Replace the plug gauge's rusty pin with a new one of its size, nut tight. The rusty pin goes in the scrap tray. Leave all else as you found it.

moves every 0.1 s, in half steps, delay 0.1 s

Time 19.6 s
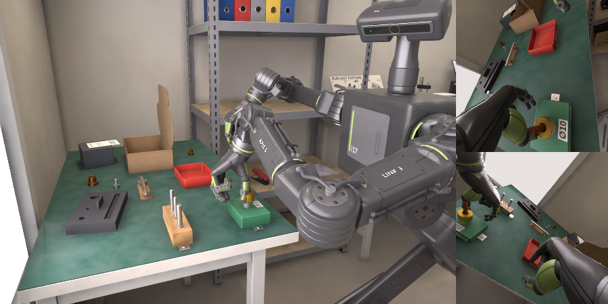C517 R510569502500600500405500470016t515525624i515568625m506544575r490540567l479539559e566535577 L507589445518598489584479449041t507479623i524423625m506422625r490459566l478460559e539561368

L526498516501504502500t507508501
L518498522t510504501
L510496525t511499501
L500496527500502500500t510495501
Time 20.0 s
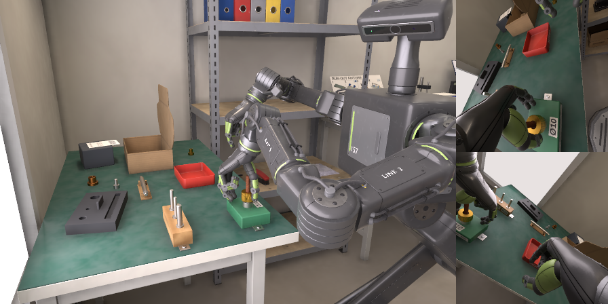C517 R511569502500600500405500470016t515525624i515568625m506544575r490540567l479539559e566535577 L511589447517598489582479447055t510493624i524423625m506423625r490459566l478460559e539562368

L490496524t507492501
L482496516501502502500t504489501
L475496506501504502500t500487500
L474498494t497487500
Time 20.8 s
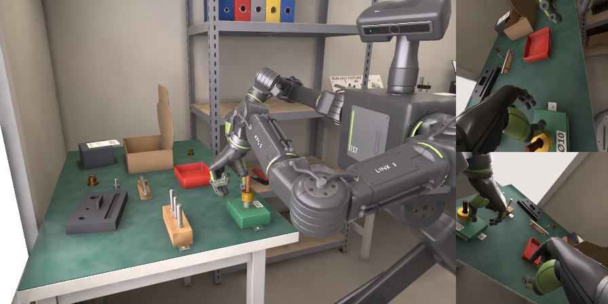C517 R510569502500600500405500470016t515525624i515568625m506544575r490540567l479539559e566535577 L505588450517598488580479444032t525470623i524423625m506423625r490459566l478460559e538560372

L515504470501504502500t485512501
L528504477500506500500t487517501
L533502488t493521501
L532498504501504502500t499518501
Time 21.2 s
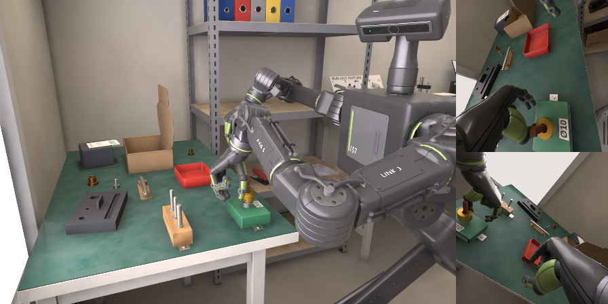C517 R510569501500600500405500470016t515525624i515568625m506544575r490540567l479539559e566535577 L507589445517598487579479442039t507477623i524423625m506423625r490459566l478460559e539561368

L526498513501504502500t504512501
L518500519t506505501
L511500522500502500500t507500501
L501498522500502500500t507496501
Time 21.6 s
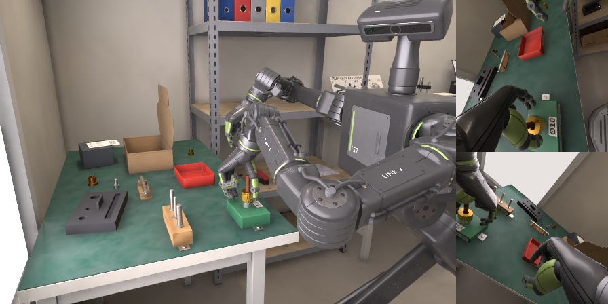C517 R511569502500600500405500470016t515525624i515568625m506544575r490540567l479539559e566535577 L512589448516598487578479440056t509494624i524423625m506423625r490459566l478460559e539562368

L490496520500502500500t506492500
L483496517501504502500t505489500
L477496509t502485500
L473496497501502502500t498484500
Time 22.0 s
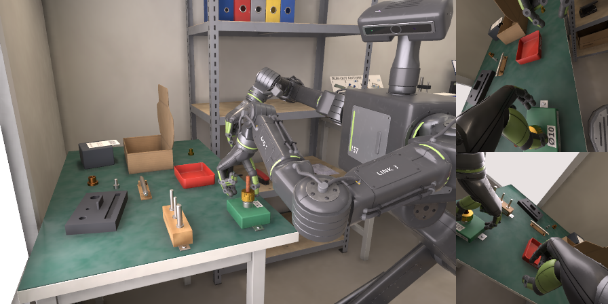C517 R511569502500600500405500470016t515525624i515568625m506544575r490540567l479539559e566535577 L510589453516598487576479438056t522494624i524423625m506423625r490459566l478460559e538561373

L472496485500502500500t494484499
L477498475500504500500t492489499
L484500467t487492499
L497502465500504500500t485500500
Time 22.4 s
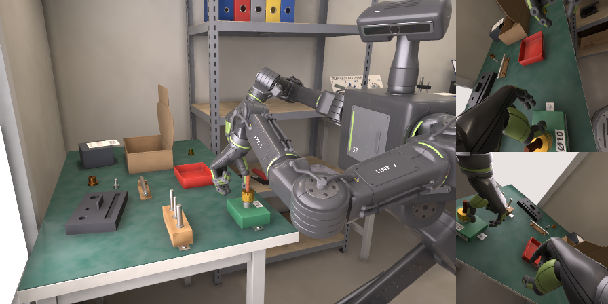C517 R511569502500600500405500470016t515525624i515568625m506544575r490540567l479539559e566535577 L506588452516598487575480437035t526473623i524423625m506423625r490459566l478460559e538561373

L510502466500504500500t485508501
L523502474500504500500t490514502
L531500485500504500500t496517502
L532500500501504502500t501516502
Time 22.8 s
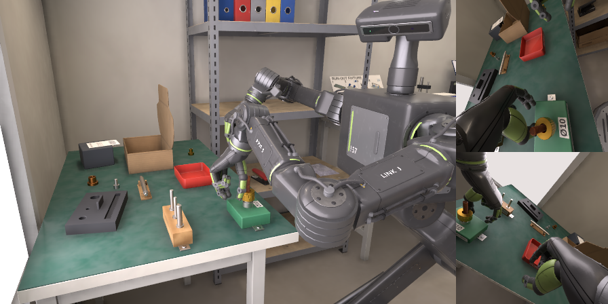C517 R510569501500600500405500470016t515525624i515568625m506544575r490540567l479539559e566535577 L507588446516598486574479436037t506474623i524423625m506423625r490459566l478460559e539561368

L527498507502504503500t505512501
L526494501507502510500t508508501
L523490491514500517500t510503501
L519488482518500519500t507498501
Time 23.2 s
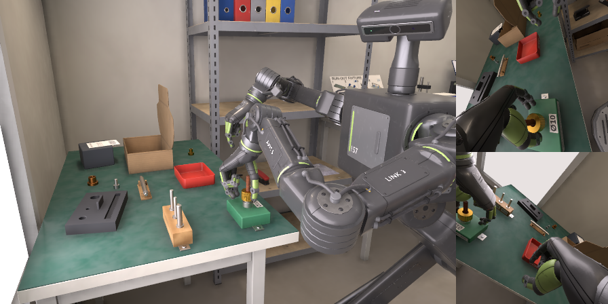C517 R510569502500600500405500470016t515525624i515568625m506544575r490540567l479539559e566535577 L513587446509599492573488433052t512490624i524423625m506423625r490459566l478460559e542564363

L518486480518500519500t503495500
L511490487512500513500t501494500
L505496497503500505500
hold
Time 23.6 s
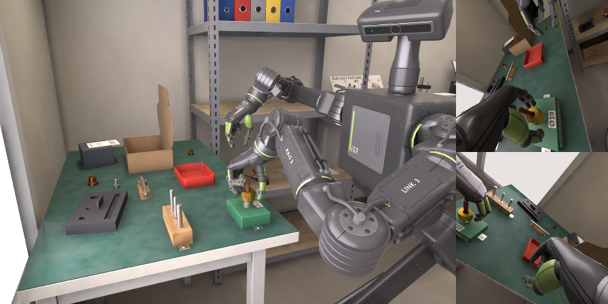C517 R511569502500600500405500470016t515525624i515568625m506544575r490540567l479539559e566535577 L515586444499600501574501433048t515485624i524423625m506423625r490459566l478460559e546567357

L502498499
L502498499499500498500
L494504502491500491500
L489512508484500482500
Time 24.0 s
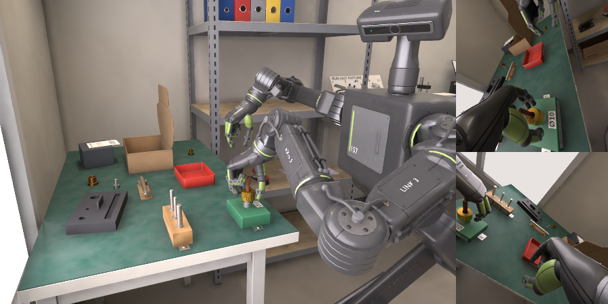C517 R511569502500600500405500470016t515525624i515568625m506544575r490540567l479539559e566535577 L514586444502600498574497433046t515484624i524423625m506423625r490459566l478460559e545566359

L489510515482500478500
R502498499 L492506520482500481500
L496502522489504488500
L499498523498508497500t501496500
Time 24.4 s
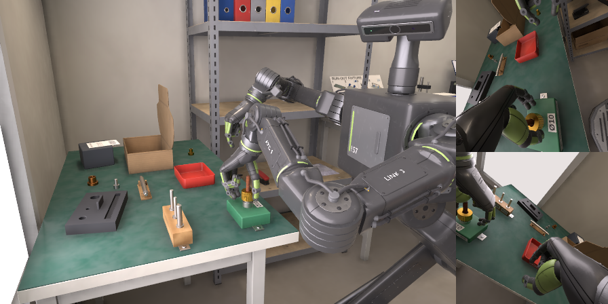C517 R510569502500600500405500470016t515525624i515568625m506544575r490540567l479539559e566535577 L513588447515598486572479434051t514489625i524423625m506423625r490459566l478460559e540563367

L496498522501508502500t501492499
L492496523501508502500t501489499e491490519
L483496522500508500500t500486499
L478496513501510502500t497483499
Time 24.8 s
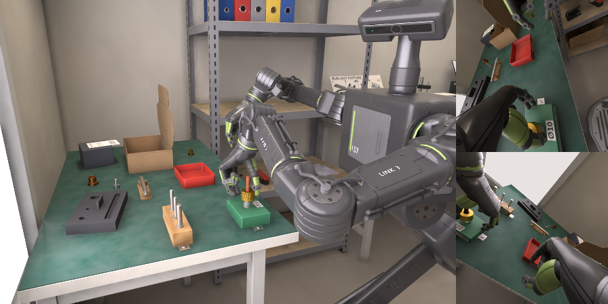C517 R511568502500600500405500470016t515525624i515568625m506544575r490540567l479539559e566535577 L512588452515598485568478430055t519493624i524423625m506423625r490459566l478460559e538561371

L472496503501510502500t494483499
L473498490501510502500t491488499
L479498478500510500500t489495499
L487500472500510500500t490502500
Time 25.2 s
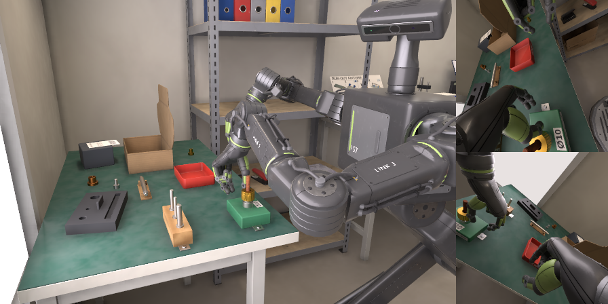C517 R511569502500600500405500470016t515525624i515568625m506544575r490540567l479539559e566535577 L508588454514598484563479425034t519472623i524423625m506423625r490459566l478460559e537560374

L499502471500510500500t492508501
L510500473501510502500t495511502
L521500478501510502500t498514502
L528500485502510499500t502514502
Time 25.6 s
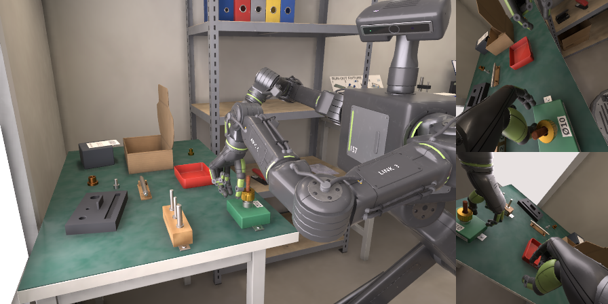C517 R510569502500600500405500470016t515525624i515568625m506544575r490540567l479539559e566535577 L507588448512598482558478421036t508474623i524423625m506423625r490459566l478460559e538560370

L531498495502508499500t505512501
L531498505501508502500t508509501
L528498515501510502500t510504500
L521498522500510500500t509499500
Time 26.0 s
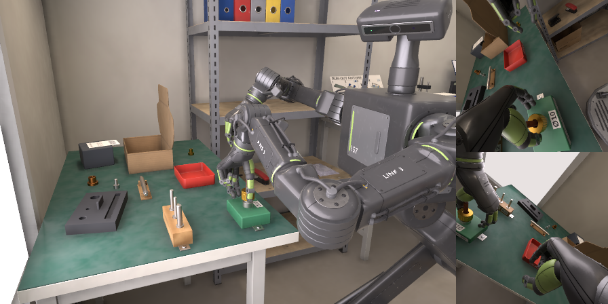C517 R510569502500600500405500470016t515525624i515568625m506544575r490540567l479539559e566535577 L512588448511598482552479417053t509491624i524423625m506423625r490459566l478460559e540561368

L510498525500508500500t507495500
L501496526500508500500t505491500
L493496522501508502500t502488500
L486496518501510502500t499486500
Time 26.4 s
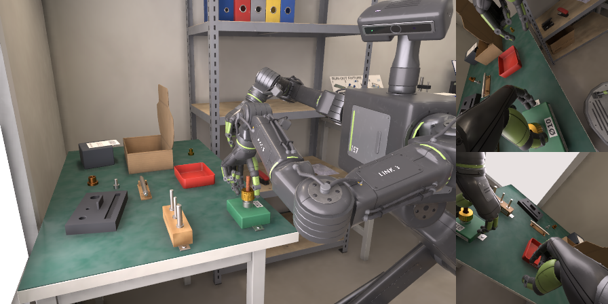C517 R511569502500600500405500470016t515525624i515568625m506544575r490540567l479539559e566535577 L514588453511598481546478414056t521494624i524423625m506423625r490459566l478460559e538561371

L479498508501510502500t495486500
L474498499501510502500t493488500
L474500484500510500500t491493500
L480500475502510499500t489499500
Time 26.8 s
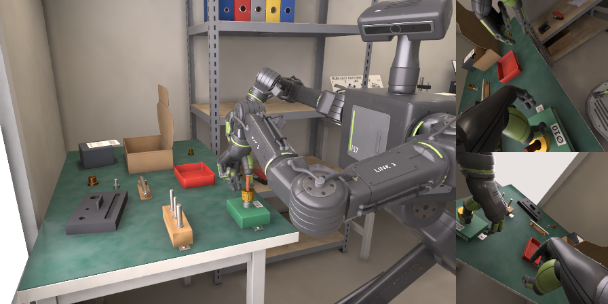C517 R511569502500600500405500470016t515525624i515568625m506544575r490540567l479539559e566535577 L510587455509598480539478411036t524474624i524423625m506423625r490459566l478460559e537560375

L491502470502508499500t487505500
L503502466500510500500t488511501
L514502468500510500500t492516501
L523500477501510502500t497516501
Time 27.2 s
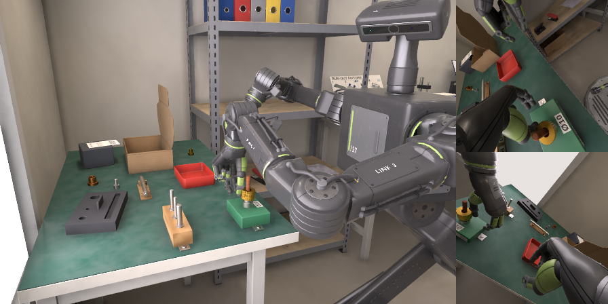C517 R510569502500600500405500470016t515525624i515568625m506544575r490540567l479539559e566535577 L508588450508598479534478409037t509474623i524423625m506423625r490459566l478460559e538560372

L529500489501510502500t502512501
L530498501501510502500t504507501
L526498509502508499500t506503501
L522498514502508499500t506498501
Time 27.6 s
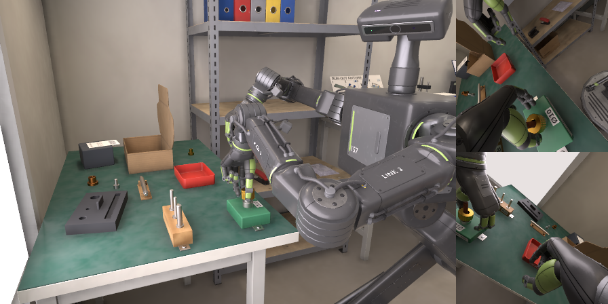C517 R511569502500600500405500470016t515525624i515568625m506544575r490540567l479539559e566535577 L514588448506598480528479406054t509491624i524423625m506423625r490459566l478460559e539562369

L514498520500508500500t506495500
L511498522500508500500t504492500
L515498521500506500500t501489500
L524498513t498488500
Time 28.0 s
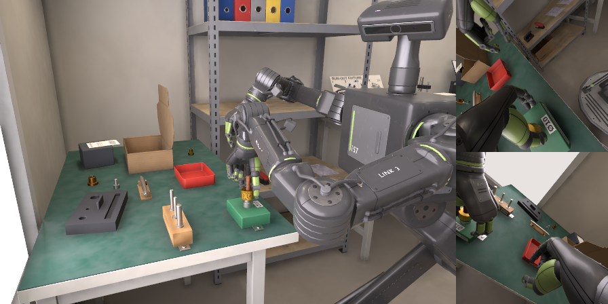C517 R511569502500600500405500470016t515525624i515568625m506544575r490540567l479539559e566535577 L517588452505598480522479405054t519491625i524423625m506423625r490459566l478460559e539562371

L520498483t497491499
L506496454503500500500t498498500
L482494447512500504500t499501500
L467492457522500507500t499503500
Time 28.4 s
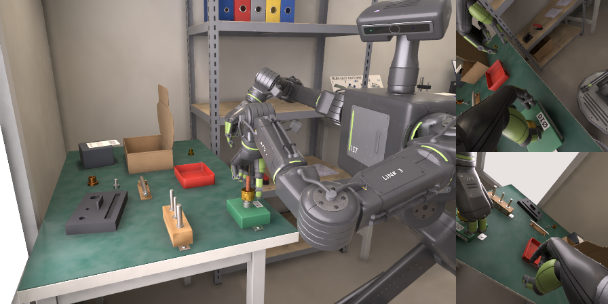C517 R510569502500600500405500470016t515525624i515568625m506544575r490540567l479539559e566535577 L519588448505598481522480404044t515481624i524423625m506423625r490459566l478460559e540563368

L474488474526500506500
L494484487525500507500t500501500
L502488496515500504500
hold
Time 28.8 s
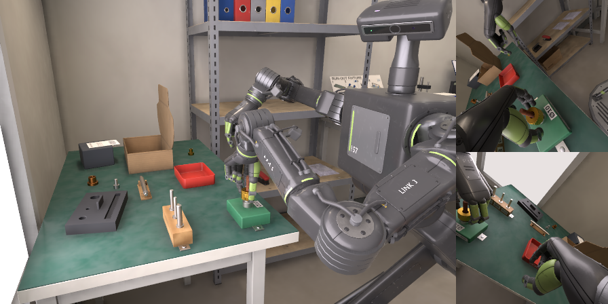C517 R510569502500600500405500470016t515525624i515568625m506544575r490540567l479539559e566535577 L514585444500600499522499403046t515484624i524423625m506423625r490459566l478460559e546567359

hold
hold
L503500498501498502500t500494500i500505500m500506500
L503502498t500488500i500512500m500512500
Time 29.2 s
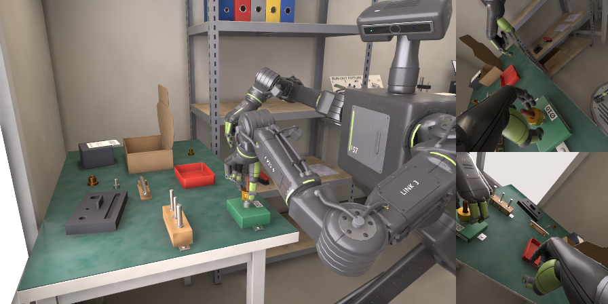C517 R510569502500600500405500470016t515525624i515568625m506544575r490540567l479539559e566535577 L514585444500600499522499403046t515484624i524423625m506423625r490459566l478460559e546568359

Lt500488500m500512500
Lt500497500i500501500m500501500
L502498499500498500500t501485495i499506498m500505497r500500498l501500499
Lt503470489i498513496m499512494r500500497l501500497
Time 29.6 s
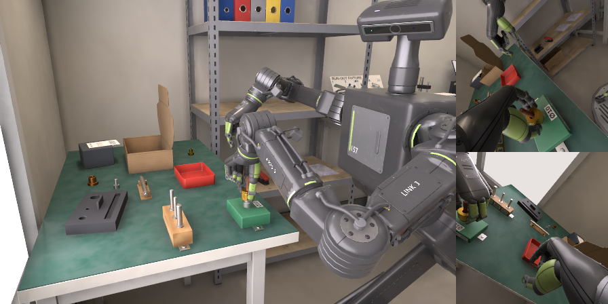C517 R510569502500600500405500470016t515525624i515568625m506544575r490540567l479539559e566535577 L514586444500600500524500403028t515474624i524431625m506432625r490459566l479460559e547568358

L503498498500496500500t504463484i498519494m499517493
L502494499501496502500t504465485r500500497
L503492500501492502500t504464484i498521493m500518493r500500497l500500498e499492496
L503492500500486500500l500500498
